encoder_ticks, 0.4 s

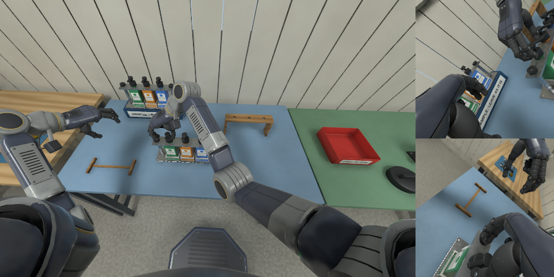R joints -38 57 6 55 26 -90 -53, 478 204 173, 0 0 -100, -4 100 0, 48, tips 13 14 125, 23 77 125, 7 78 125, -10 40 66, -21 39 59. L joints 69 41 -25 92 71 -95 -58, 471 413 225, 34 -8 -94, -73 61 -31, 70, tips 15 -4 124, 24 -89 126, 6 -89 125, -10 -40 66, -21 -39 60. Torso joints 609. Base. Camera 107 7 662, 60 3 -80, 5 -100 0
1612,2699,2111,2674,2344,1019,1449,48,13,14,125,23,77,125,7,78,125,-10,40,66,-21,39,59,2828,2510,1759,3094,2851,966,1393,70,15,-4,124,24,-89,126,6,-89,125,-10,-40,66,-21,-39,60,609,0,0,2048

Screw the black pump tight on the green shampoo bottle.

1631,2695,2114,2630,2349,1052,1413,46,15,16,125,23,77,125,7,77,125,-10,40,66,-21,39,59,2829,2510,1759,3094,2851,966,1393,70,15,-4,124,24,-89,126,6,-90,125,-10,-40,66,-21,-39,59,609,0,0,2048
